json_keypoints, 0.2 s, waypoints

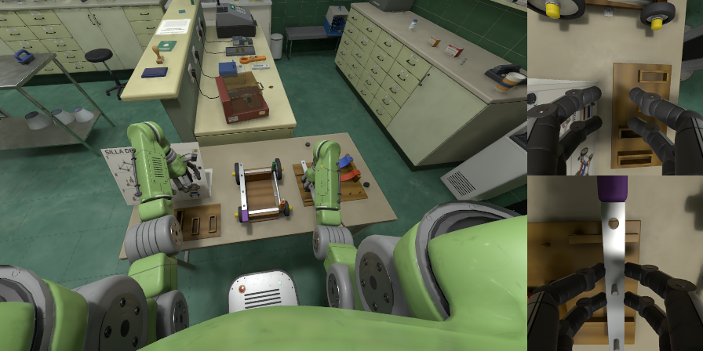R 492 -295 71, 1 -1 -100, 0 100 -1, 14, tips 19 -15 145, 18 15 145, -18 15 145, -18 -15 145. L 515 221 183, -10 -25 -96, -99 0 11, 29, tips 18 22 146, 18 -23 147, -18 -22 146, -18 23 147. Base. Head -8 56. Camera 104 -11 798, 55 -8 -83, -14 -99 0
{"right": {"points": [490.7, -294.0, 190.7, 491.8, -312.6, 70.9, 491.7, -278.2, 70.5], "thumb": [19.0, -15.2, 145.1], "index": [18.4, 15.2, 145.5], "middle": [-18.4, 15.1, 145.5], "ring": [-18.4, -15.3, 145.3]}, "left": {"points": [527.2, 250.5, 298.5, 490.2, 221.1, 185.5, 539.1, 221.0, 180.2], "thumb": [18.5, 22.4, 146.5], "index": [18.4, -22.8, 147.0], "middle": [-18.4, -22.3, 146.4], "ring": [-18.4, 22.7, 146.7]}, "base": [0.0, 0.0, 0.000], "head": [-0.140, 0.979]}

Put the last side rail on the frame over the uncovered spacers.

{"right": {"points": [489.3, -255.4, 220.8, 489.9, -266.3, 100.9, 489.9, -246.3, 100.7], "thumb": [18.9, 5.7, 134.3], "index": [18.4, -17.1, 127.2], "middle": [-18.4, -16.0, 128.2], "ring": [-18.4, 14.9, 128.1]}, "left": {"points": [527.1, 251.0, 298.4, 490.1, 221.3, 185.5, 539.1, 221.3, 180.2], "thumb": [18.5, 22.3, 146.5], "index": [18.4, -22.7, 147.1], "middle": [-18.4, -22.2, 146.4], "ring": [-18.4, 22.9, 147.3]}, "base": [-0.1, 0.0, 0.000], "head": [-0.138, 0.979]}
